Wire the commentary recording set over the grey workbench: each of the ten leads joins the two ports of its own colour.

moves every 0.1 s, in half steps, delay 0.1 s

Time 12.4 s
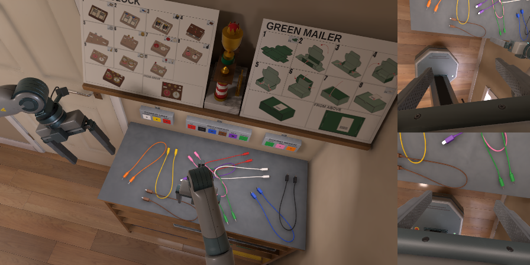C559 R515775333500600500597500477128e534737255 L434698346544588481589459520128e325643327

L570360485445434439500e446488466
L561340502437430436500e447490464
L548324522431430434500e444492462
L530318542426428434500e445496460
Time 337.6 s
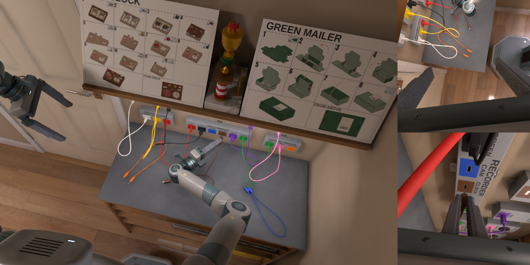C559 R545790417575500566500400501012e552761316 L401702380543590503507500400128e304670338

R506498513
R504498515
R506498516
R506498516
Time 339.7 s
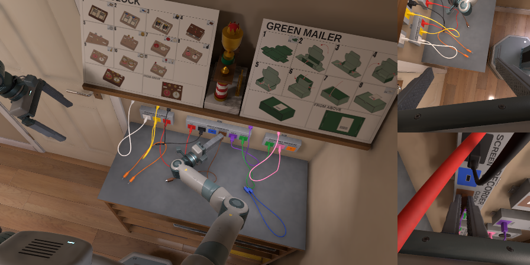C559 R546790423575500566499400500012e549760320 L401702381543590503507500400128e304670338

hold
hold
hold
hold
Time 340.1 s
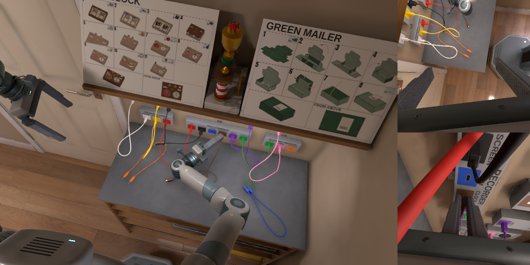C559 R546790423575500566500400500012e550760319 L401702380543590503507500400128e304670338

R499498494500500500518
hold
hold
hold
R499498494
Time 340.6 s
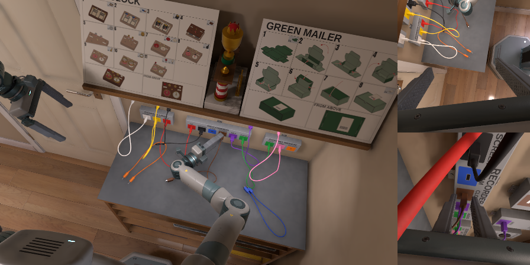C559 R546790422575500566499400501030e550760319 L401702380543590503507500400128e304670338

R485498480
R467498463499498502500
R454500450497496505500
R454502447493492507500e516504484
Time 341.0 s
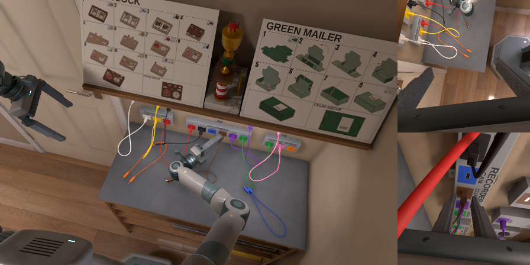C559 R542790419574501567500400501030e550762317 L401702380543590503507500400128e304670338

R461504450486486510500
R470504456480480515500
R473506458475474519500
R473506461474470521500
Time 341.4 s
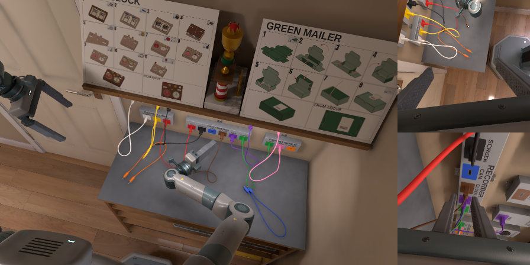C559 R535791411567512573507401511030e558760312 L401702380543590503507500400128e304670338

R473506461472470520500
R472506459472470520500
R471506461471470522500
R469506460471470522500e557462473
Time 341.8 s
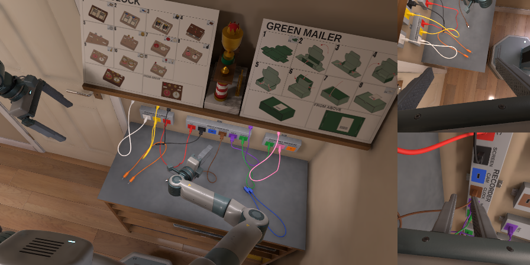C559 R530793404551533580515406529030e569756306 L401702380543590503507500400128e304670338

R469506460471470522500e554458476
R466506458471470522500e550458476
R465506459471470522500e547458476
R462504460471470522500e544456477
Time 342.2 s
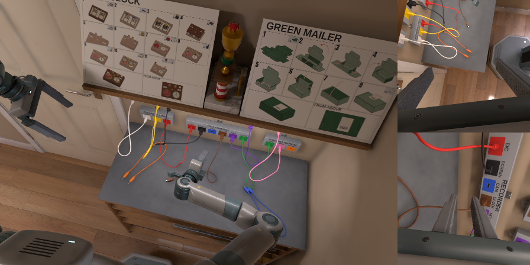C559 R524794397530553579520415549030e578749301 L401702380543590503507500400128e304670338

R462504460473470523500e541456479
R460504459473470523500
R460504459471470522500
R457502459471470522500
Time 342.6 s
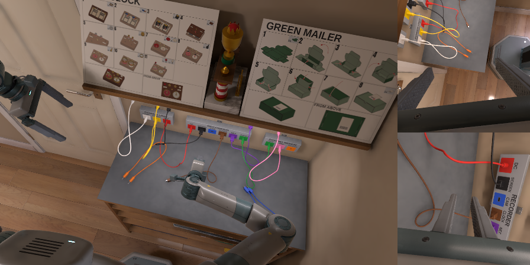C559 R516795389506570571520429568030e585741298 L402702380543590503507500400128e304670338

R456502461471470522500
R456502461471470522500
R455502463471470522500
R454504464471470522500
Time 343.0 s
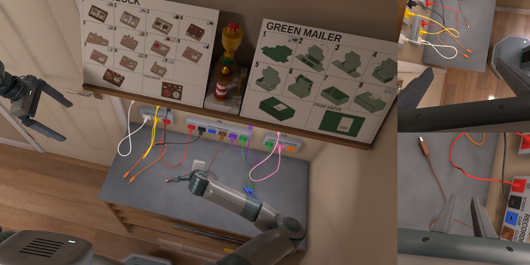C559 R509796384487579559515442580030e589734297 L402702380543590503507500400128e304670338

R452506463470470523500
R450504467470468523500
R451506469470468523500
R450506474471470522500
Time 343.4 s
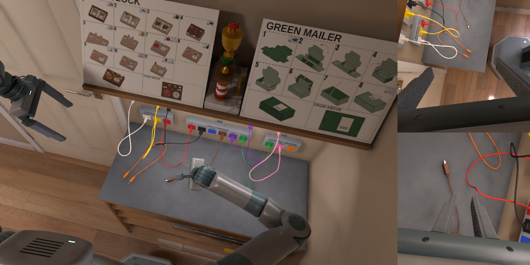C559 R501797378467585540506459591030e590729299 L402702380543590503507500400128e304670338

R451512479471470522500
R454516486471470522500
R461520493471470522500
R467522499471470522500
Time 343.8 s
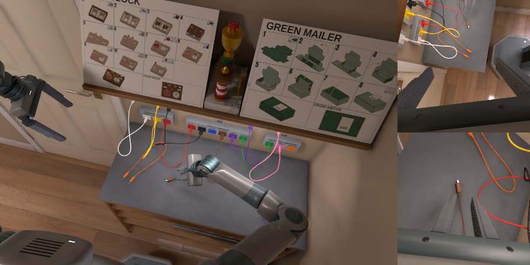C559 R493800375451585518492476597030e586729305 L402702380543590503507500400128e304670338

R472524505471470522500
R479526510471470522500
R487524513474472521500
R492522512475474519500
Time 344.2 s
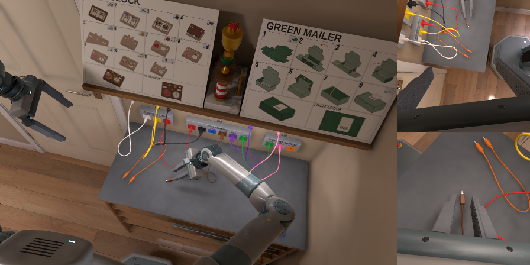C559 R488804377439579493477491597030e576735314 L402702380543590503507500400128e304670338

R496516509480480515500
R498510506487484513500
hold
R501502498
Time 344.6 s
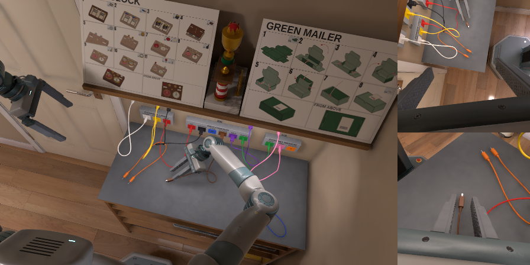C559 R488807379434571476466500594030e568739320 L401702380543590503507500400128e304670338

hold
hold
R494514494498500499500
R489528491
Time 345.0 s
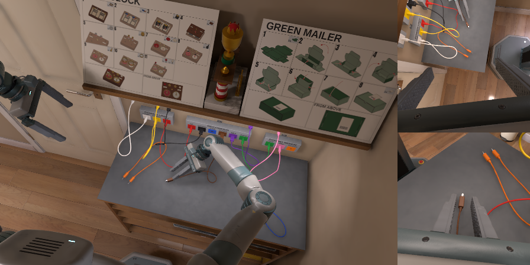C559 R488808378433570475465500594030e567740320 L401702380543590503507500400128e304670338

R485540487
R486542488e483518503
R489540491
R494534494501500498500
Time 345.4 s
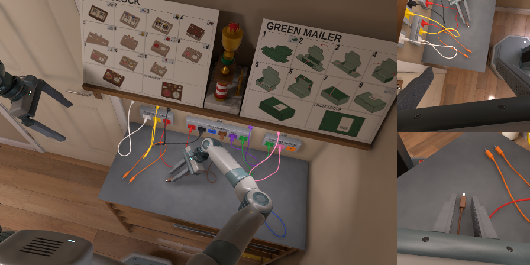C559 R485814377434570475465501594030e565743320 L401702380543590503507500400128e304670338

R496526495
R498518496
R499510497
hold
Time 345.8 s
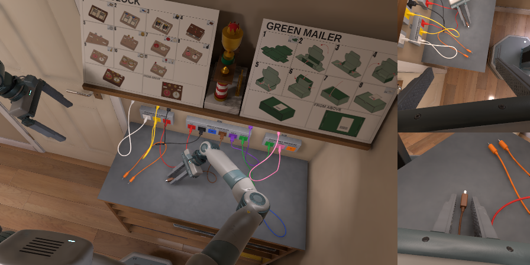C559 R484819376434571475465501594030e564745320 L401702380543590503507500400128e304670338

hold
R501500498500500500470
hold
hold
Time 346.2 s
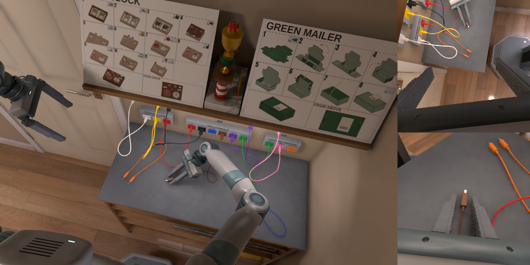C559 R484819377434571475465501594012e563745320 L401702380543590503507500400128e304670338

hold
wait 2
R501476498
R501454498504502498500
R505436503509508494500
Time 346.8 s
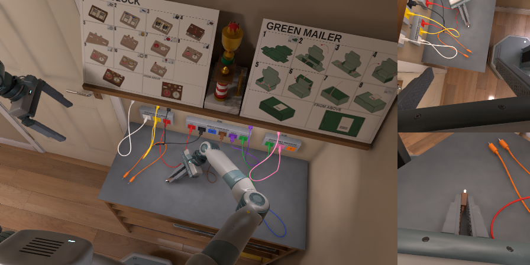C559 R484816377434571475465500594012e565744320 L401702380543590503507500400128e304670338

R509436504512514489500
R514444507517522485500e552452480
R519452511521526483500
R524458514523528480500
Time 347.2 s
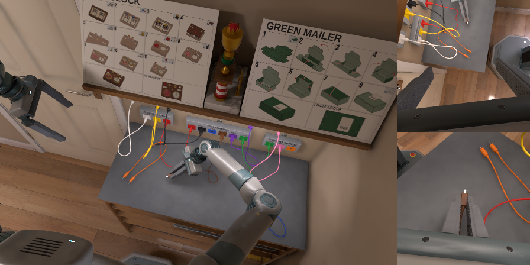C559 R486807378439579490476494597012e574735316 L401702380543590503507500400128e304670338

R528460516524530478500
R529462517524530478500
R532462517526530479500
R532462517526530479500
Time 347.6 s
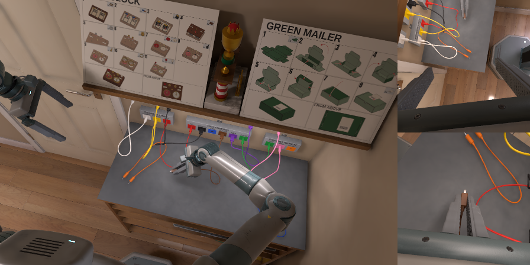C559 R491800382450586512492481598012e582727311 L401702380543590503507500400128e304670338

R537462517527530477500
R535462519526530476500
R538462518526530476500
R538462518526530476500
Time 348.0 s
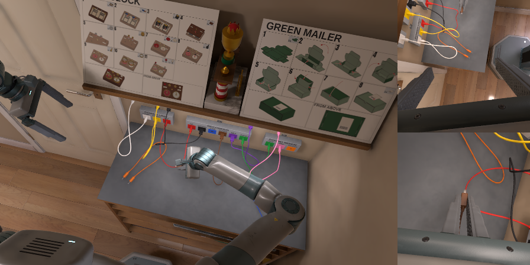C559 R498794385467588534505466594012e585723309 L402702380543590503507500400128e304670338

R540460520527530477500
R540460520527530477500
R541460518527532477500
R541460518527532477500
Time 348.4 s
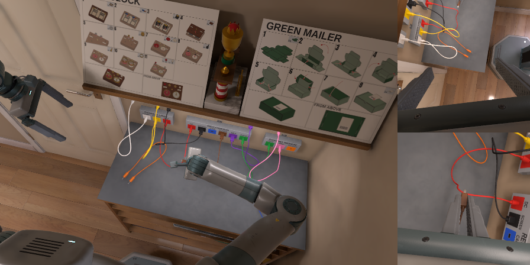C559 R504787388487584552516450585012e585723309 L402702380543590503507500400128e304670338

R543460519526532476500
R543460519526530476500
R541462518526530476500
R544462517526532476500
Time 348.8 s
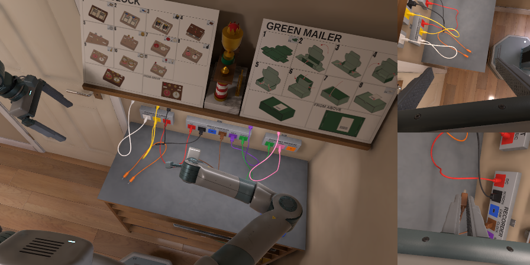C559 R512781392509575565523435572012e583724312 L401702380543590503507500400128e304670338

R542460516527532477500
R542460516527532477500e468508534
R542460516526530476500
R544460517526530476500
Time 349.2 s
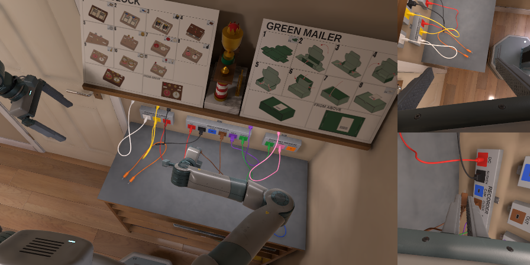C559 R519774395531562572525421556012e577726317 L401702380543590503507500400128e304670338

R544458517526530476500
R542460516527532477500
R542460516527532477500
R538464516524530478500
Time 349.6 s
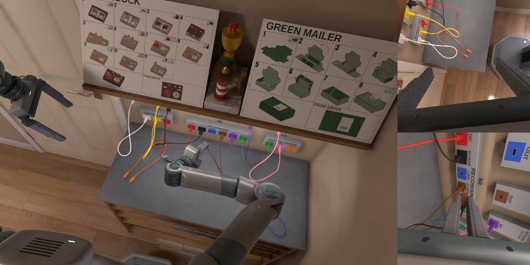C559 R526767399552544573522410539012e571728323 L401702380543590503507500400128e304670338

R536468515522528478500e461474544
R522474514518522483500e453410567
R521476512516518487500e443350582
R522478507512516489500e439354572
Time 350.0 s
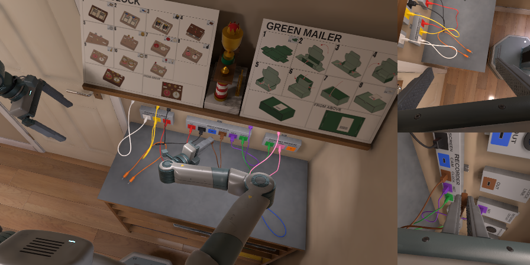C559 R531763402566528569516404524012e563716333 L402702380543590503507500400128e304670338

R526480505508514491500e440390554
R521484504507514493500e444424540
R522484510512518489500e426430546
R527480518517524485500e395430552
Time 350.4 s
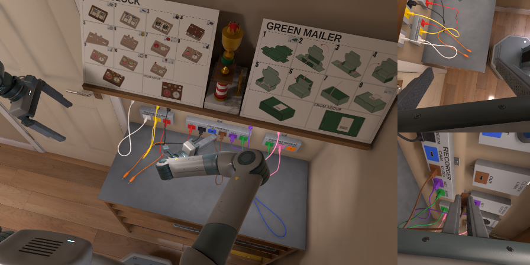C559 R535760403574520565512402516012e553699341 L401702380543590503507500400128e304670338

R528476526522526481500e390444549
R527476535521526483500e398472540
R524480540516520487500e430496525
R522488546511514491500e453510517
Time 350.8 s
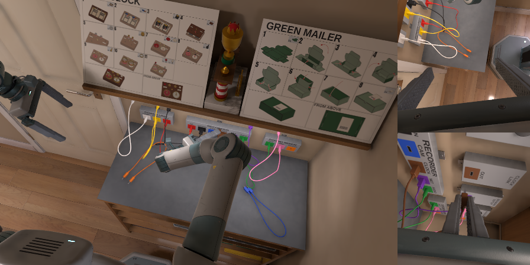C559 R539756410584503554502400503012e536691349 L401702381543590503507500400128e304670338

R519494544
R513496535
R507498522500500500500
hold
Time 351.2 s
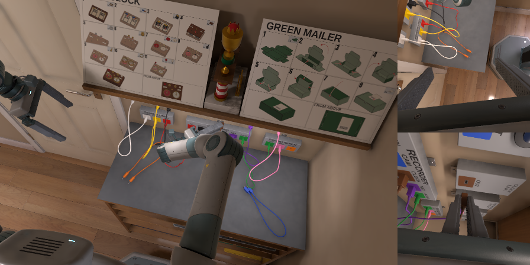C559 R542755417586500552500400500012e533693350 L402702380543590503507500400128e304670338

R501498503
hold
hold
hold
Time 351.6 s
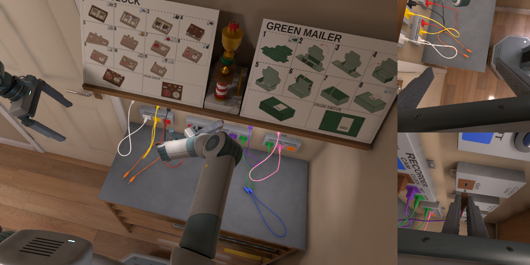C559 R542755417586500552500400500012e532693350 L401702380543590503507500400128e304670338

hold
hold
hold
R503498495500496500500
R505496496501494498500
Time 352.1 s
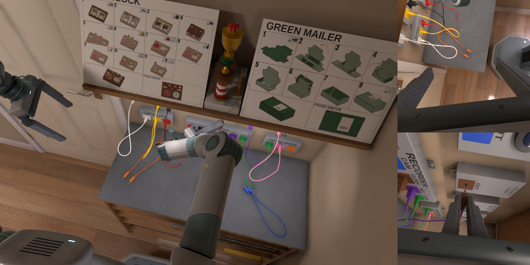C559 R542755417586500552500400500012e533693350 L401702380543590503507500400128e304670338

R506496502
R506496506
R507498512
R504498515
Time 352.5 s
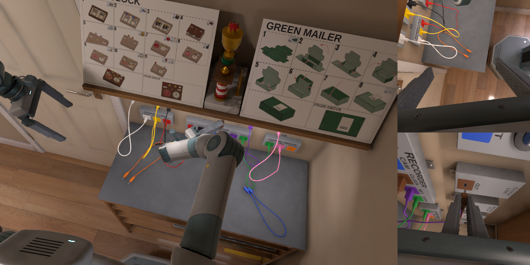C559 R542755418584500554499400500012e533693349 L401702380543590503507500400128e304670338

R506498516
R506498516
R506498516500498500500
R506498516500496500500
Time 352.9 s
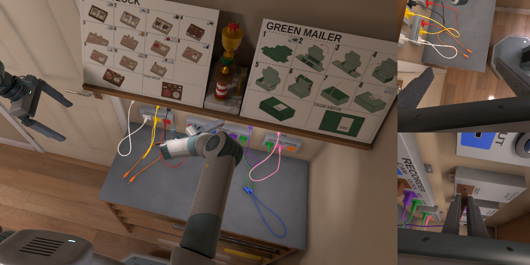C559 R543755421584499554499400500012e533693350 L401702380543590503507500400128e304670338

R505498518
R507498522501494503500
R508498524e511514498
R506498523e515514496
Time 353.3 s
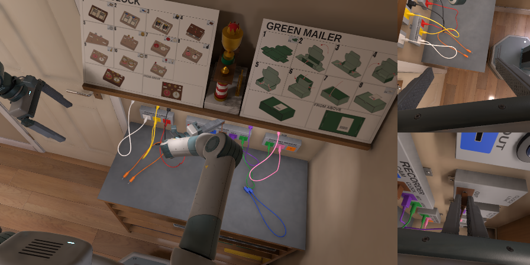C559 R544755423584500554500400500012e533694349 L401701380543590504507500400128e304670338

R507498519e511518498
hold
hold
R507498519
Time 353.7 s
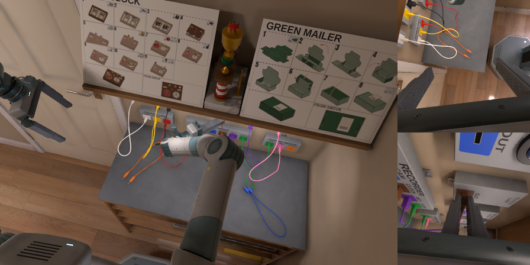C559 R544755423584500554500400500012e534696349 L401701380543590504507500400128e304670338

hold
hold
hold
hold
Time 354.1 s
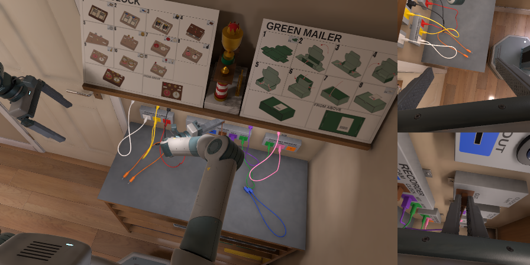C559 R544755423585500553500400500012e534696349 L401701380543590504507500400128e304670338

R504498512500494500500
R502498504500496500500
R501498498
R499498494
